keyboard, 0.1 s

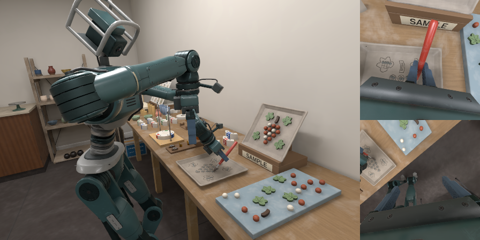R 17 216 612, 0 100 0, 0 0 -100, 110. L 175 462 918, 57 81 16, 27 0 -96, 13. Base. Camera 528, -2 27 96, 100 8 0

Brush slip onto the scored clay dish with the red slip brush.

L> d4 w2 x13
